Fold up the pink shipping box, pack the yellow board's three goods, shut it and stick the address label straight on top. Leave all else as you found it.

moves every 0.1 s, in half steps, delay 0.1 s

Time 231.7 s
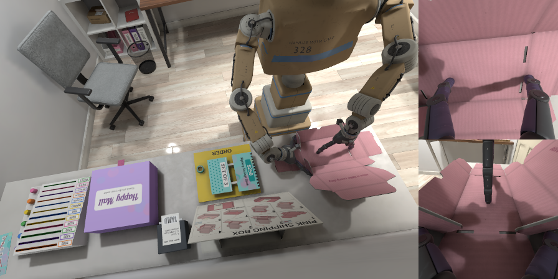C562 R586738338588547511512500401126t500398626i500603628e509672379 L618735342500600493600500509126t500576646i500427647e647643389

hold
hold
Rt500511509i500486508
R506492506t500512510i500485509 Li500501501
R506490506t500512510i500487509
R507490505t500506505i500502499
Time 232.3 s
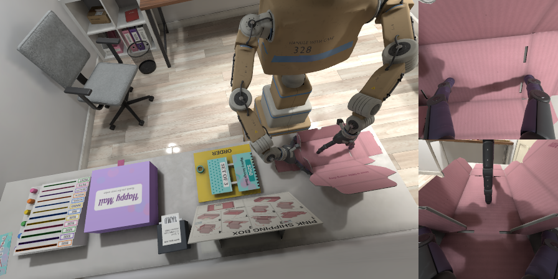C562 R586737339588547511513500401126t500404632i500594634e509672379 L618735342500600493600501508126t500576646i500427647e648643388

R505490504t500503501i500493504 Li500500501
R504486502i500491505
R501484502t500501500
R499482503t500501501i500495504 Lt500496502
R498482504 Li500499499
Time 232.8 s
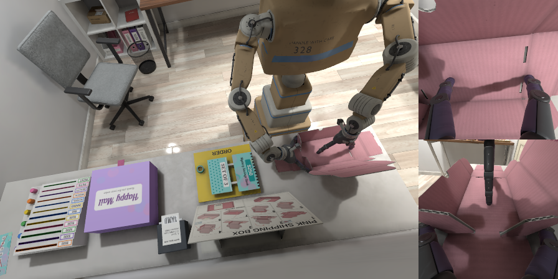C562 R586736339588547511513500401126t500407633i500590636e507671379 L619735342500600493600501508126t500576646i500427648e648643388

R498482504t500504503i500496502
R498480504t500505504i500494503
R498480504i500493503
R498482504t500504503i500493504 Lt500496501
R498484504t500505503i500492505 Li500499499
